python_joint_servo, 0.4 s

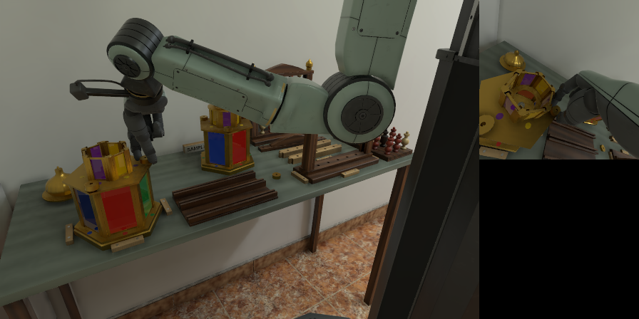R joints -4 -3 114 -35 -94 60, 498 -78 156, 0 -2 -100, 46 -89 2, 0, tips 5 44 149, 36 68 150, 8 54 83, -13 49 74. Torso joints 753. Base. Camera 201 469 423, 14 -89 -43, -99 -15 -1
arm.servo_j([-0.078, -0.061, 1.989, -0.609, -1.632, 1.039])
arm.gripper.move(0.000)
arm.move_thumb(0.005, 0.044, 0.149)
arm.move_index(0.036, 0.068, 0.150)
arm.move_middle(0.008, 0.054, 0.083)
arm.move_ring(-0.013, 0.049, 0.074)
torso.move(0.753)
base.move(0.000, 0.000, 0.000)

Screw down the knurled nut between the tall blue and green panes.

arm.move_thumb(0.016, 0.048, 0.148)
arm.move_index(0.028, 0.064, 0.148)
arm.move_middle(0.008, 0.054, 0.082)
arm.move_ring(-0.013, 0.049, 0.075)
